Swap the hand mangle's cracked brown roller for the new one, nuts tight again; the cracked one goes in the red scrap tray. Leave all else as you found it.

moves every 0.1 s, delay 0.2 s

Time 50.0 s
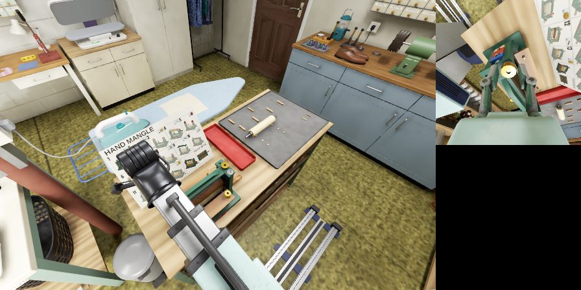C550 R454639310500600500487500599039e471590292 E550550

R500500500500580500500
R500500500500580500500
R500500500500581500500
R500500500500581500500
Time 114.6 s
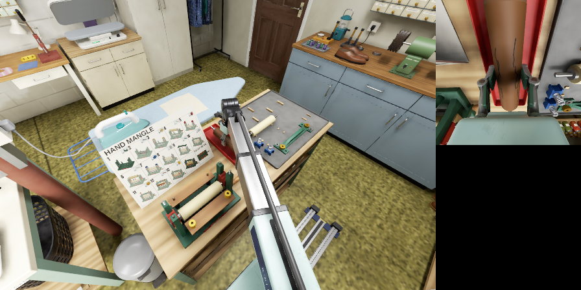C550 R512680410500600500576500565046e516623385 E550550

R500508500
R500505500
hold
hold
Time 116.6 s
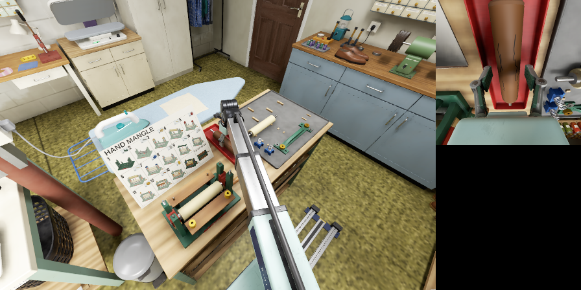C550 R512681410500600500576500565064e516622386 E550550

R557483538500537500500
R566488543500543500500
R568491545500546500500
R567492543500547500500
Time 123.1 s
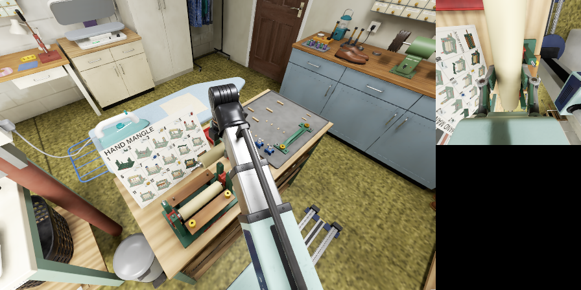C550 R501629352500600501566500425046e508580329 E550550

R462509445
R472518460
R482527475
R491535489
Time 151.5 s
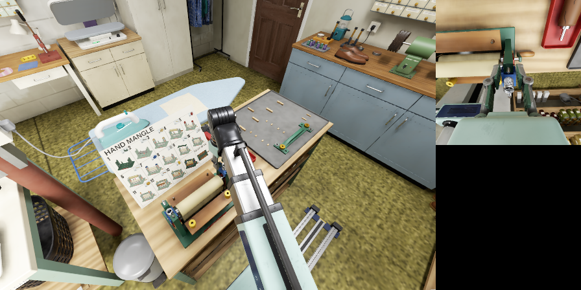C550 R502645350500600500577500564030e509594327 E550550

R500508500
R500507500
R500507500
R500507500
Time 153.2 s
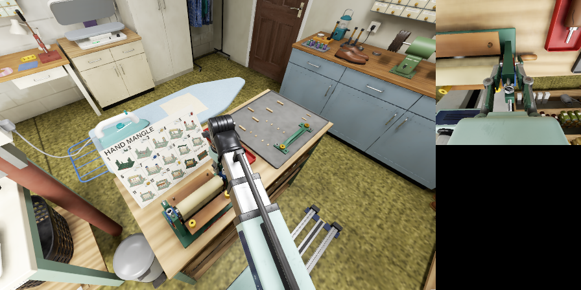C550 R502653350500600500577500564031e509600327 E550550

hold
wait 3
R500493500
R500484500
R500469500
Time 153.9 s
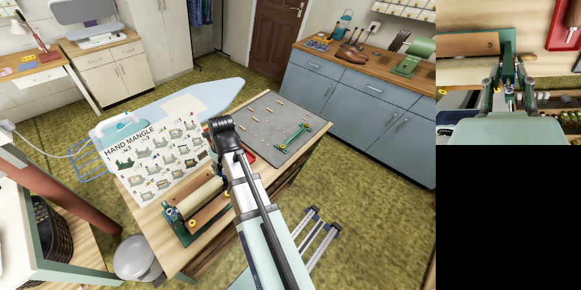C550 R502653350500600500577500564035e509601327 E550550

R501458501
R503452502500499500500
R508454506500498500500
R522465515500494500500
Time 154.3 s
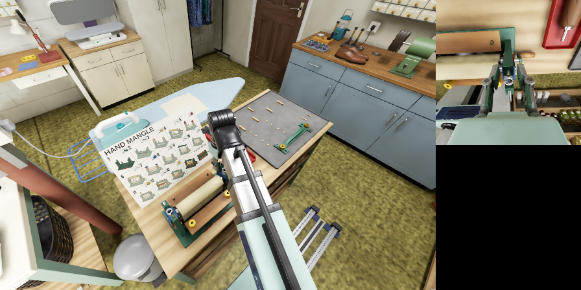C550 R502645350500600500577500564035e509594327 E550550

R537479526499490500500
R552494536499485500500
R561505543500481500500
R566514546500477500500
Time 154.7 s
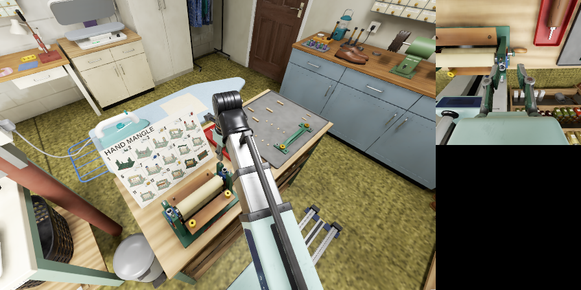C550 R508633354500600500573500568034e514583331 E550550

R567519547500474499500
R567522547500473499500
R567523547501473499500
R567523546501473500500
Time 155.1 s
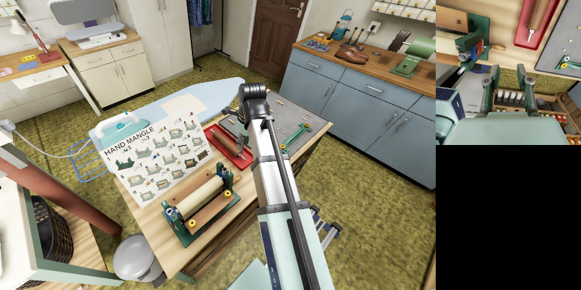C550 R528635368499600500555501583034e531585345 E550550

R567524546501472500500
R567524546500472500500
R567524547500472499500
R567524547500472499500
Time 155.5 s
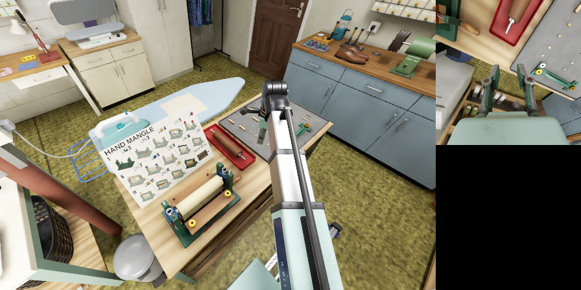C550 R549643383499600500527500596034e549591359 E550550

R567524547501472499500
R567524546501472500500
R566524546501473500500
R564523544500473500500
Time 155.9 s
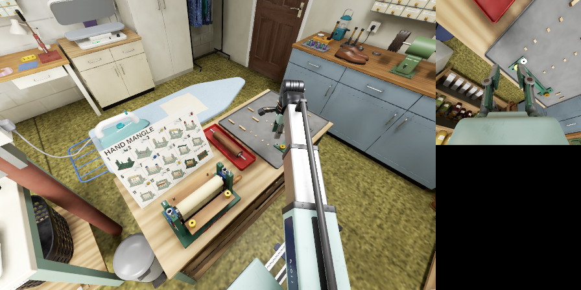C550 R571651398500600499496501600034e567598374 E550550

R561522542500473499500
R555520538500473499500
R549519534501473499500
R541520529501476500500
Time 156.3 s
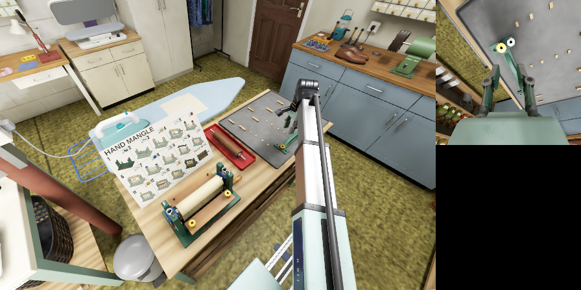C550 R592658413499600499466500594034e586604389 E550550

R534521524501480500500
R525521518500485500500
R517520512500490500500
R510517507500494500500
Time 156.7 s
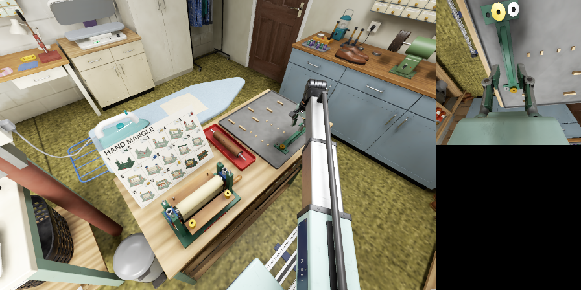C550 R606665423500600500442500581034e599610399 E550550

R505512503
R501507501
hold
hold
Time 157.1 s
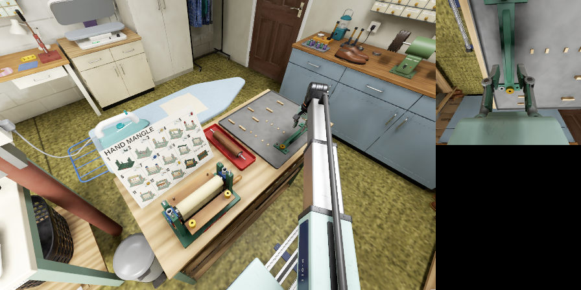C550 R611671426500600500434500575035e603615403 E550550

hold
hold
R500506500
R500513500
R500523500
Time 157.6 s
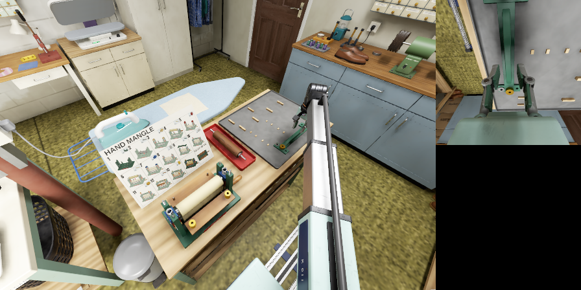C550 R611672426500600500434500575035e603616403 E550550

R500529500
R500529500
R500525500
R500519500
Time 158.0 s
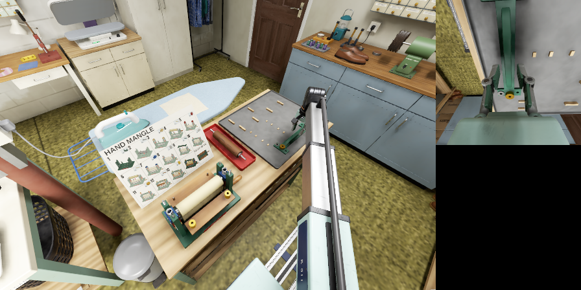C550 R611678426500600500434500575034e603621403 E550550

R500513500
hold
hold
hold
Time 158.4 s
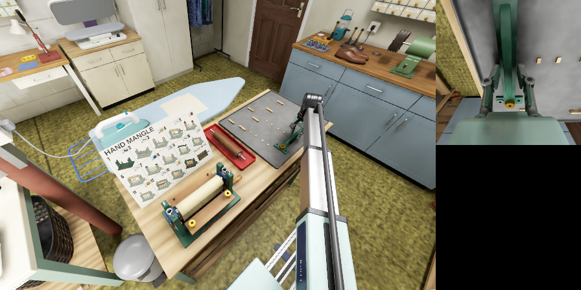C550 R611684426500600500434500575035e603627403 E550550

R500501500500500500465
hold
hold
hold
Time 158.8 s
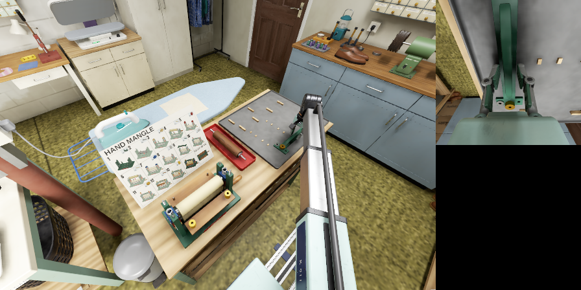C550 R611685426500600500434500575033e603628403 E550550

R500500500
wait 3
R500492500
R500484500
R498470499
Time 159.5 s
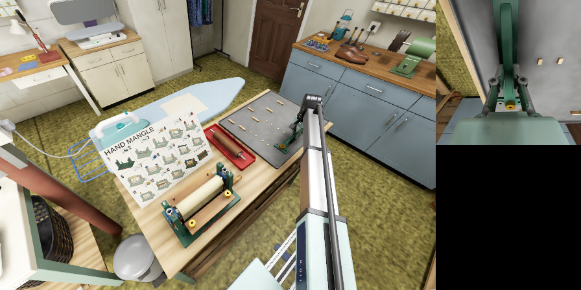C550 R611685426500600500434500575016e603628403 E550550

R495457496
R486449488
R476451480
R466456472
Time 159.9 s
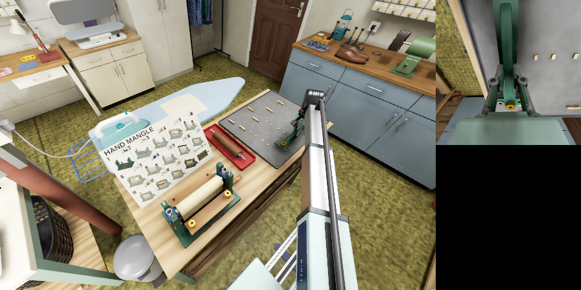C550 R609678427499600500433500575016e602621403 E550550

R460462467
R457467466
R456469465
R457469465
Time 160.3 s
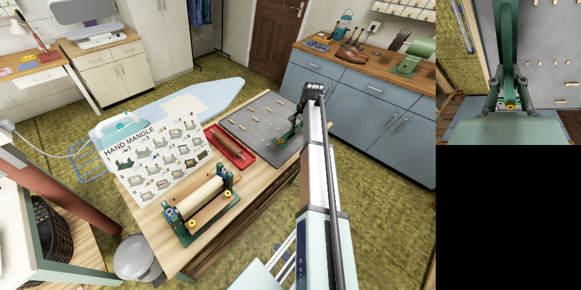C550 R599665417500600500434500575016e594610394 E550550

R456470465500500500500
R457470465
R456470465
R456470465
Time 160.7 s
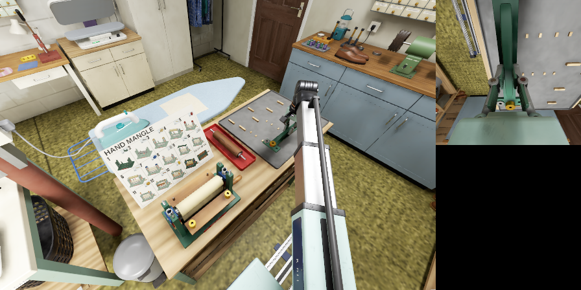C550 R587657407500600500434500576016e582603383 E550550

R456470465
R457470465
R457470465
R457470464
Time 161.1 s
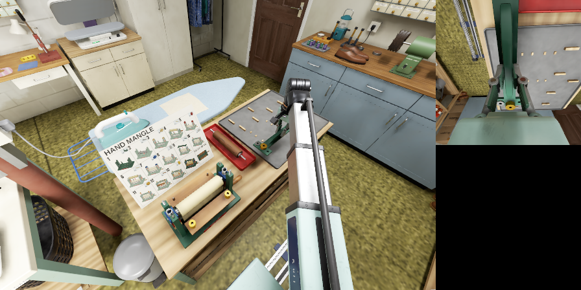C550 R571647395500600500434500576016e569595372 E550550

R456471465
R456471464
R456472465
R455474464
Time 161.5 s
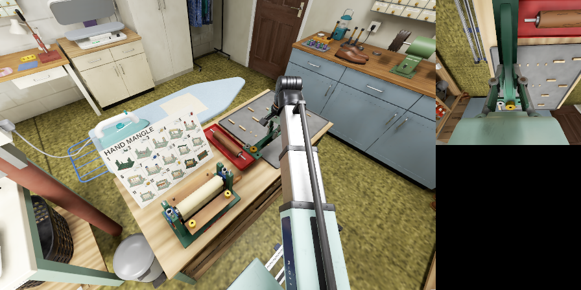C550 R557639384500600500434500576016e557588361 E550550

R455476463500500500500
R454480463
R453483462
R453487462
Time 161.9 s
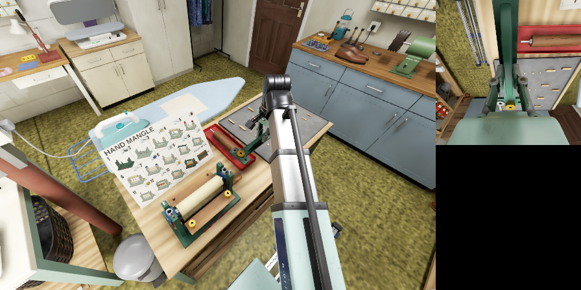C550 R543631372500600500435500576016e544582349 E550550

R452491461
R452493461
R452494461
R452494461
